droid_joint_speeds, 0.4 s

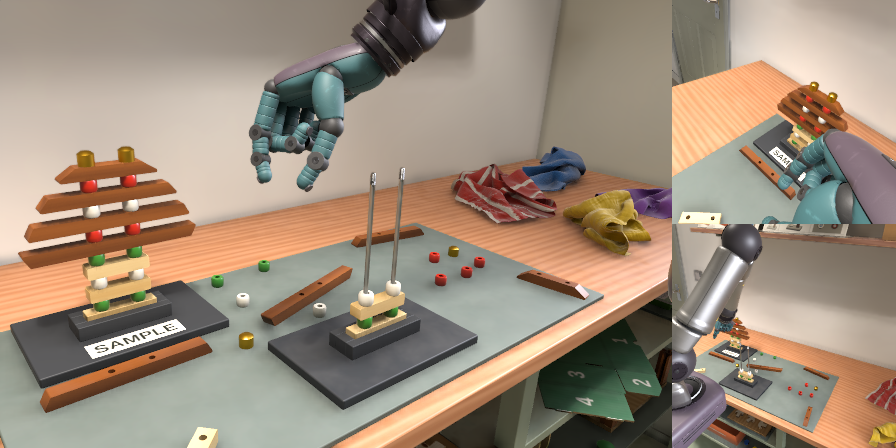R joints 27 37 52 121 2 -1 -9, 455 235 260, -17 39 -91, 91 40 0, 16, tips 15 25 125, 15 69 126, 7 43 74, -10 40 66, -21 39 59. Torso joints 852. Base. Camera 29 537 394, 71 -62 -33, -64 -77 4

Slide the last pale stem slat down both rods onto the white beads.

[-0.46, 0.64, -0.26, -0.28, -0.21, -0.25, -0.20, 0.83, 0.000, 0.000, 0.000, 0.000, 0.000, 0.000, 0.000, 0.000, 0.000, 0.000, 0.000, 0.000, 0.000, 0.000, 0.000, 0.000, 0.000, 0.000, 0.000]
